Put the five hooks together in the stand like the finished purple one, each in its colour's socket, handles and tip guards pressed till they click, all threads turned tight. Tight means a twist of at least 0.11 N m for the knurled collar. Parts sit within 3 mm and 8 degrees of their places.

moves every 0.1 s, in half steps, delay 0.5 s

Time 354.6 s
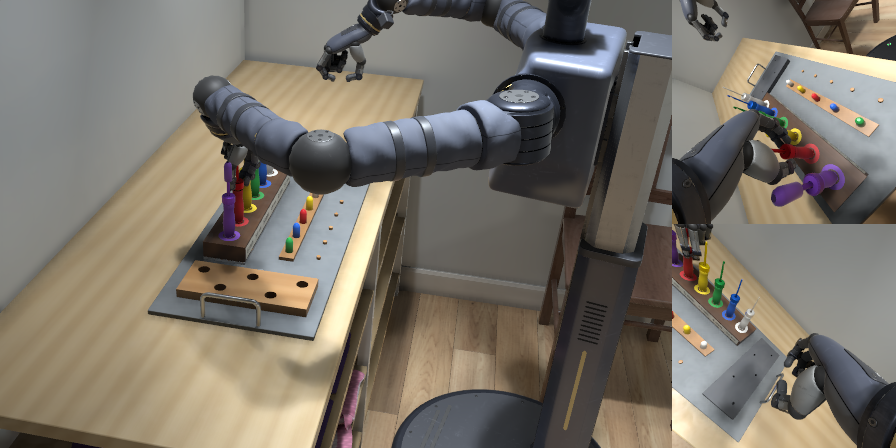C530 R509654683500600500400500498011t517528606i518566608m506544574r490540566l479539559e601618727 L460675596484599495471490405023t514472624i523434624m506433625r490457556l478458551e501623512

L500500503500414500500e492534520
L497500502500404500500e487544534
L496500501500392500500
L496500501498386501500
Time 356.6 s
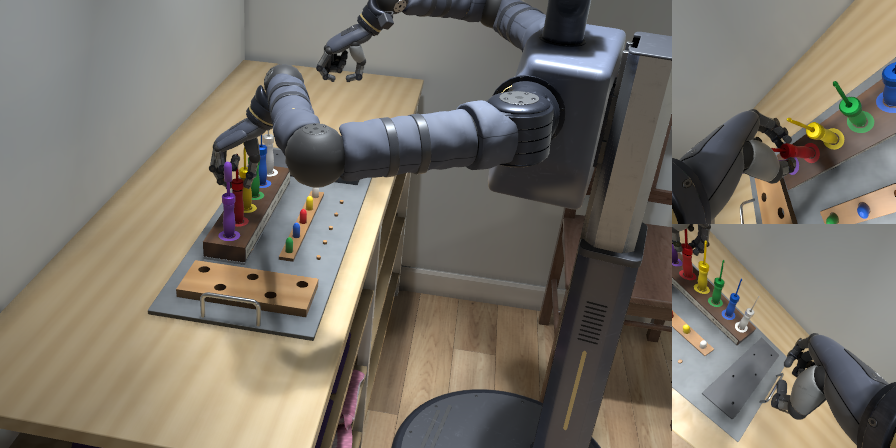C530 R509654683500600500400500498011t517528606i518566608m506544574r490540566l479539559e601618727 L460675596502598483588490453017t516468624i524434625m506437625r490459564l479461558e500625516

L502500499500584500500r500499497l500500498
L502500499500584500500
L502500499500588500500r500499498l500499498e488512528
L502500499500596500500t500490497i499506498m499504498r500499498
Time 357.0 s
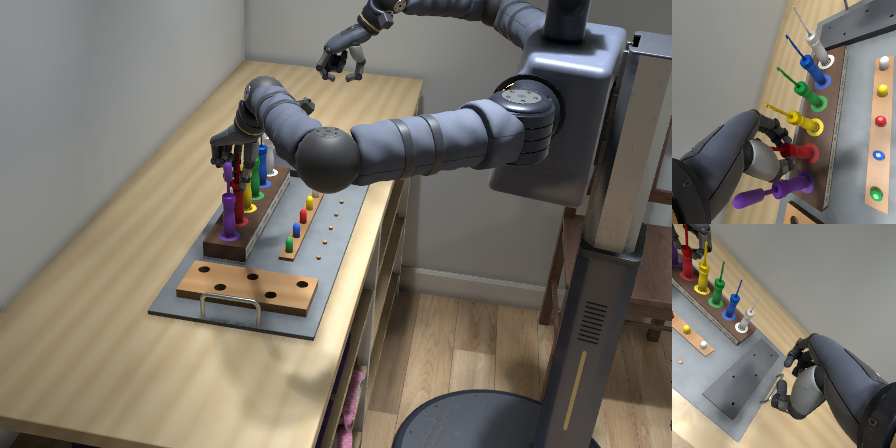C530 R509654683500600500400500498011t517528606i518566608m506544574r490540566l479539559e601618727 L460675596491599486541491409017t516467624i523434625m507437624r490459561l479460555e503620507

L499500498500602500500t499493498i500505499m499503499
L499500498500610500500t499491498m500504499r499499499l500499499
L499500498500616500500t499489497i499506499r499499499e476498596
L499500498500618500500t500488496i499507498m500505498
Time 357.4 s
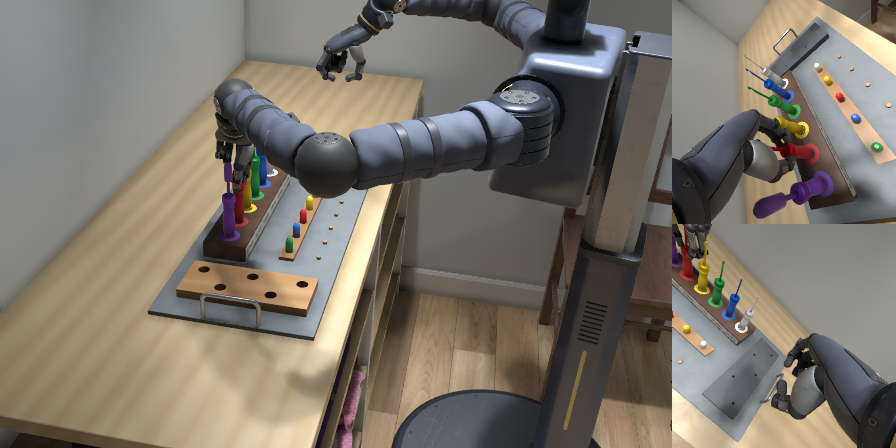C530 R509654683500600500400500498011t517528606i518566608m506544574r490540566l479539559e601618727 L460676596484599494478490403017t516467623i523434625m507437624r490459558l479460553e502623511

L499500498500610500500t501487496i499508498m500507498
L499500498498568501500
L500500497498524501500
L500500497t500489497i499507498m500505498
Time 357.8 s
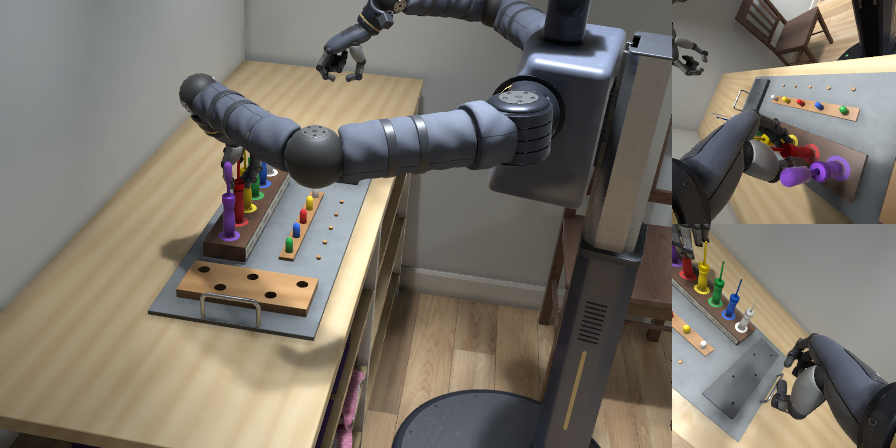C530 R509654683500600500400500498011t517528606i518566608m506544574r490540566l479539559e601618727 L460676596485599508414491450017t515468624i524435625m506437625r490458556l478459551e497625527

Lt500491498i499505499m500504499
L499500498498498501500t500493498i499504499m500503499
L499498498498490501500t500497500i500501500m500501500
L500498500498474501500t500501500i500499500m500499500e502496476
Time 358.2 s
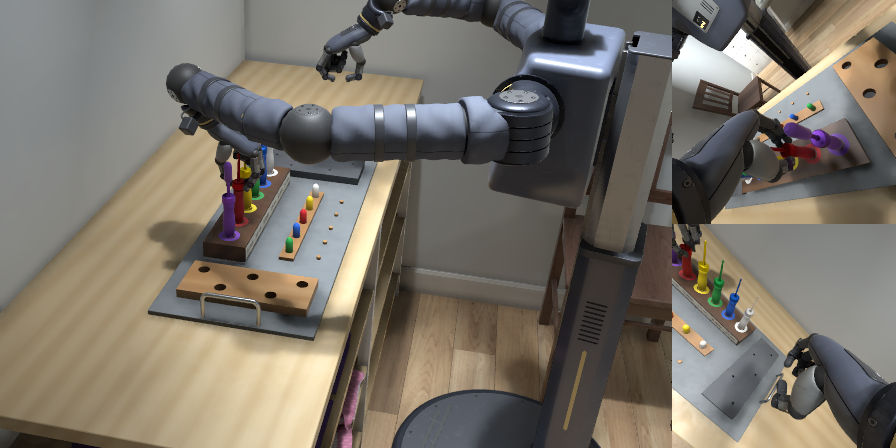C530 R509654683500600500400500498011t517528606i518566608m506544574r490540566l479539559e601618727 L460676597492599515400491500016t515468624i524435625m506437625r490457556l478458551e495624540

L502500499500438500500t500502500i500498500m500498500
L503500500500402500500t501502500i500497500e513506409
L502500499500384500500i500498500m500499500
L503498500501382502500e523496402
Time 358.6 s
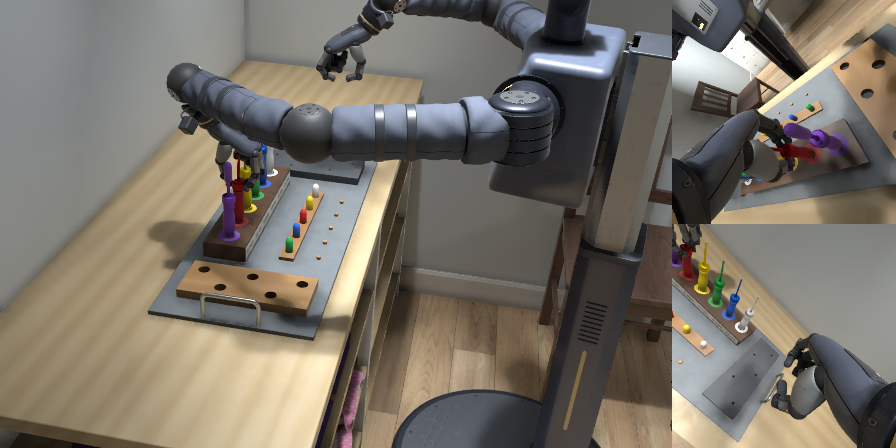C530 R509654683500600500400500498011t517528606i518566608m506544574r490540566l479539559e601618727 L460675596491599514400491497018t515468624i524435625m507437626r490457556l478458551e495624540

L502498503503390500500i500502499m500500499
L502498503503398500500m500500499
L502500503501404502500i500501500e518476453
L500498503501412502500
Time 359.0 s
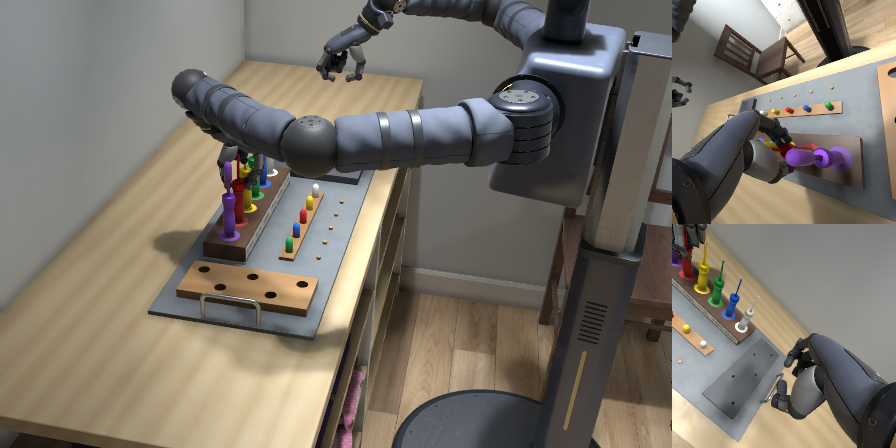C530 R509654683500600500400500498011t517528606i518566608m506544574r490540566l479539559e601618727 L460676596484599504423490438023t515471624i524432625m507434626r490457556l478458551e498625524

L500498503502416499500t500501499m500499500
L500500503502416499500r500502502l500501501
Re501500502 L500500503500416500500t500501500e497510507
L500500503500414500500r500500502l500500501
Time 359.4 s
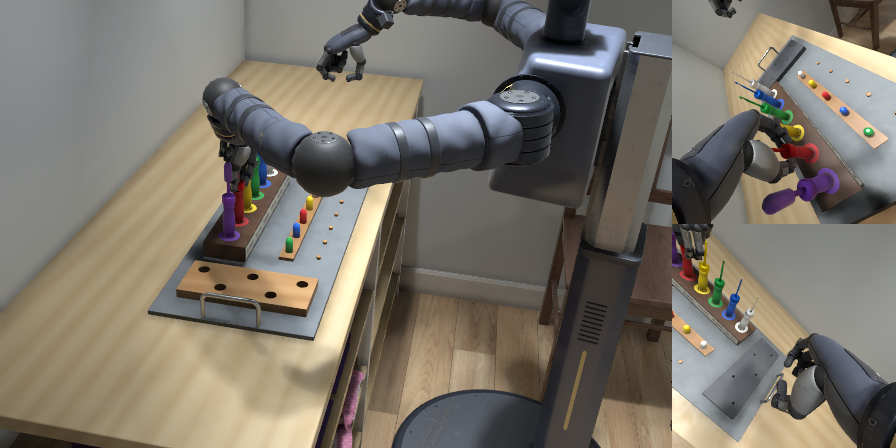C530 R509654683500600500400500498011t517528606i518566608m506544574r490540566l479539559e601618727 L460676596485598491490490401022t515471624i524433625m507434625r490457556l478458551e502622509

L498500501500404500500r500500502l500500502
L497500502500396500500t500501500r500499504l501501505
L497500502500388500500r500500504
L497500502498388501500r500500504l500500503
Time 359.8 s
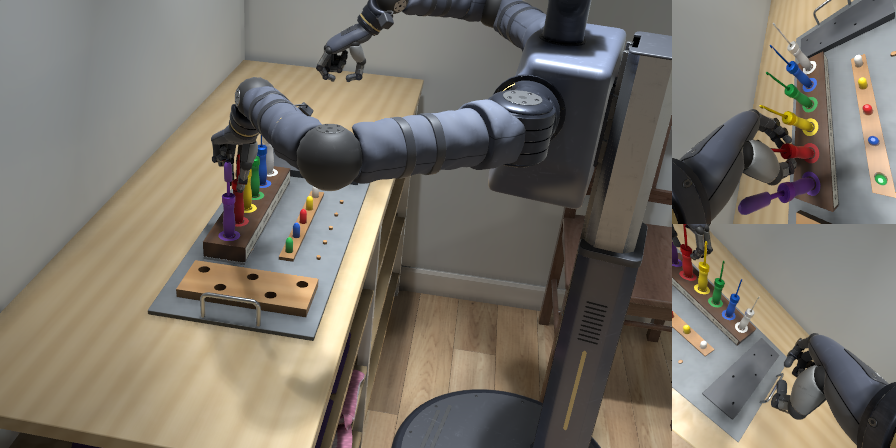C530 R509654683500600500400500498011t517528606i518566608m506544574r490540566l479539559e601618727 L460675596493599485550490414024t515472624i524433625m507433625r490459557l478459552e503620508

L497498500498422501500l500500502
L500498500498468501500r500500502
Lr500500502
L500500497499500498500l501500501
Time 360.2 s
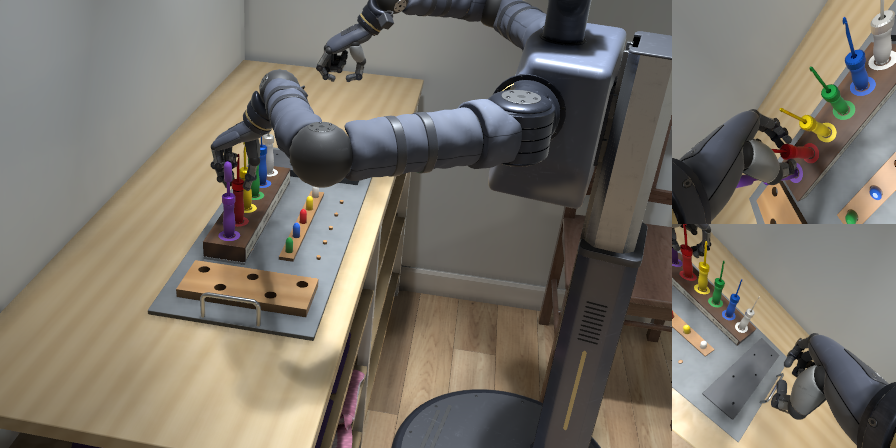C530 R509654683500600500400500498011t517528606i518566608m506544574r490540566l479539559e601618727 L460676597506599485596491473025t515473624i524433625m507433625r490458561l478460556e499621518

Lr500501501
Lt500499500i500502500m500502500r500501501l501501501
L500500500500502500500t500496500i500504500m500504500
L500500497500504500500i500505500m500504500
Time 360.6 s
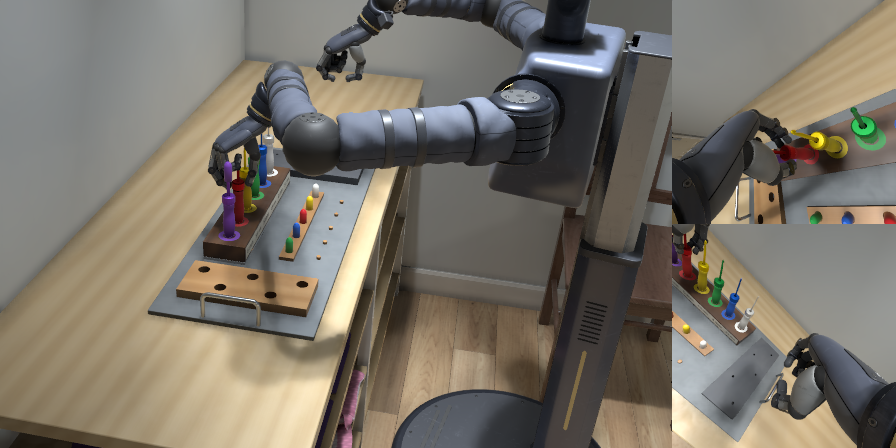C530 R509654683500600500400500498011t517528606i518566608m506544574r490540566l479539559e601618727 L460675597509599487599492508025t515473624i524433625m507433625r490459564l478460558e497622525

L502500496500508500500t500501500i500505500m500504500
L500500497500518500500t500497499i499501499m500501499
L502502499500554500500t501490497i499504498m499503498r500500498l500499498e511496460
L504502499500592500500t501484496i499506498m499505498r500500497l501500497
